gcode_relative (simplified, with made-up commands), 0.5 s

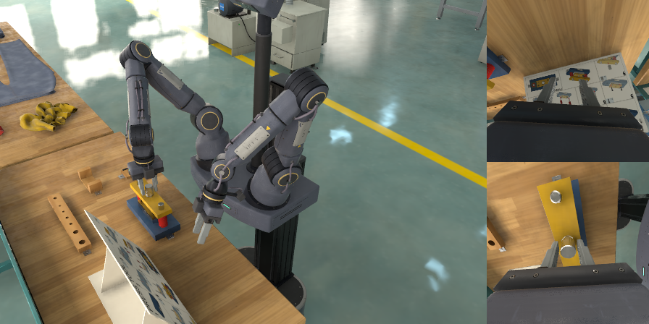R 375 -133 135, 0 0 -100, -98 21 0, 35. L 400 199 181, 42 0 -91, 37 91 17, 46. Base. Camera 911 948 1087, -55 -60 -58, -75 66 2

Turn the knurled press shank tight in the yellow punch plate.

T1 G91 G1 X-0.1 Y-0.7 Z-0.1 A0.2 B-0.1 C38.8 S35.1
